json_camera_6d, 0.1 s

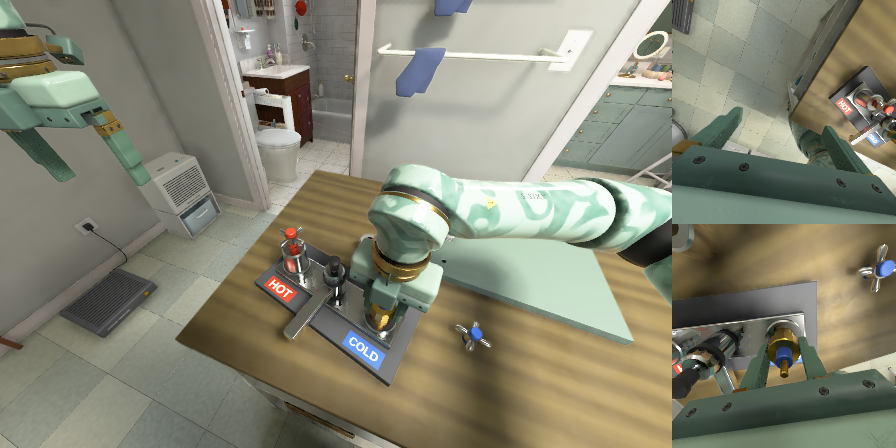R 78 137 372, 0 73 68, 87 33 -36, 39. L -339 -72 322, 0 73 68, 100 6 -6, 110. Base. Camera 441, 0 -73 -69
{"right": {"position": [0.078, 0.137, 0.372], "rotation": [0.490, -0.593, 0.639, 0.872, 0.335, -0.357], "gripper": 0.039}, "left": {"position": [-0.339, -0.072, 0.322], "rotation": [0.083, -0.683, 0.726, 0.997, 0.057, -0.060], "gripper": 0.110}, "base": [0.000, 0.000, 0.000]}

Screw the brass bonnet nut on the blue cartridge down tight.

{"right": {"position": [0.078, 0.136, 0.372], "rotation": [0.504, -0.587, 0.633, 0.863, 0.345, -0.368], "gripper": 0.056}, "left": {"position": [-0.339, -0.073, 0.322], "rotation": [0.083, -0.683, 0.726, 0.997, 0.057, -0.060], "gripper": 0.110}, "base": [0.000, 0.000, 0.000]}
